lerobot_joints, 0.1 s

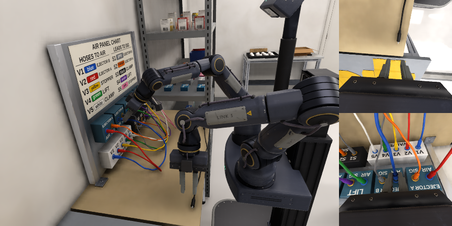R joints -46 54 -3 50 -43 64 53, 609 143 1065, 64 0 -77, 0 100 0, 13. L joints -56 -18 -58 118 -52 78 104, 298 402 955, 0 26 -97, -100 0 0, 26. Torso joints 430. Base. Camera 213 873 1441, 24 -88 -42, -97 -23 -7
{"right_j1.pos": -46.4, "right_j2.pos": 54.0, "right_j3.pos": -2.8, "right_j4.pos": 50.1, "right_j5.pos": -42.5, "right_j6.pos": 63.6, "right_j7.pos": 53.0, "right_grip.pos": 11, "left_j1.pos": -55.9, "left_j2.pos": -18.2, "left_j3.pos": -58.3, "left_j4.pos": 118.0, "left_j5.pos": -52.2, "left_j6.pos": 78.0, "left_j7.pos": 103.6, "left_grip.pos": 23, "t1.pos": 430.1, "forward.pos": 0.0, "left.pos": 0.0, "turn_left.pos": 0.0}

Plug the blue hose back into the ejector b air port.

{"right_j1.pos": -44.9, "right_j2.pos": 56.6, "right_j3.pos": -2.5, "right_j4.pos": 45.1, "right_j5.pos": -42.2, "right_j6.pos": 64.3, "right_j7.pos": 50.6, "right_grip.pos": 0, "left_j1.pos": -56.1, "left_j2.pos": -17.9, "left_j3.pos": -58.7, "left_j4.pos": 117.9, "left_j5.pos": -52.0, "left_j6.pos": 77.7, "left_j7.pos": 103.4, "left_grip.pos": 23, "t1.pos": 430.1, "forward.pos": -0.2, "left.pos": 0.0, "turn_left.pos": 0.0}
